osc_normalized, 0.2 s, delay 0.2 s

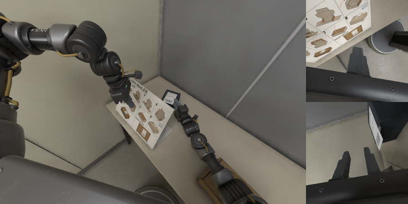R 667 -5 920, 87 49 -5, -6 2 -100, 30. L 441 196 1100, 5 -26 -97, -98 -22 0, 0. Base. Camera 128 20 1503, 65 15 -74, 23 -97 0

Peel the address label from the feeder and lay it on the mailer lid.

[0.005, 0.011, -0.005, -0.001, 0.009, 0.002, 0.46, 0.000, 0.000, 0.000, 0.000, 0.000, 0.000, 1.00, 0.000, 0.000, 0.000]
